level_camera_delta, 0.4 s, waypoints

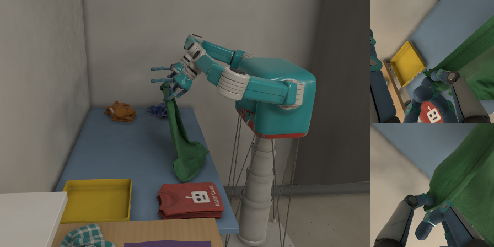R -75 439 1541, -64 76 -8, 12 0 -99, 3, tips 0 -4 120, -17 0 79, 0 12 124, -98 0 106. L -54 440 1336, -63 77 -7, -11 1 99, 2, tips 0 6 121, 99 0 106, 0 -9 124, 17 0 79. Base. Camera 786, 2 38 92, 100 -4 0

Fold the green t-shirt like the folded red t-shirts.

R500462500501500499497t500504498i500500501m500489494r500500500 L500462500500500500498t500495497i499500500m500506496r500500501 B500500500
